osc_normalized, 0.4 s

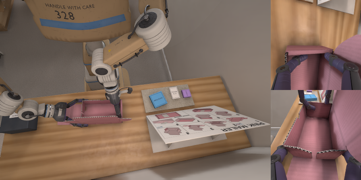R 427 -78 39, 5 82 -57, 100 -6 0, 115, tips 0 -69 146, 0 63 148. L 446 96 67, 43 11 -90, 90 4 43, 40, tips 0 29 146, 0 -28 146. Base. Camera 618 104 754, -37 13 -92, 16 98 7

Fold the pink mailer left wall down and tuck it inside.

[0.003, 0.002, -0.002, 0.000, 0.000, 0.000, -0.59, 0.000, -0.013, -0.002, 0.000, 0.033, -0.003, 0.006, 0.011, 0.026, -0.008, 0.011, 0.026, 0.63, 0.000, 0.000, 0.000, 0.000, 0.000, 0.000, 0.000, 0.000, 0.000]
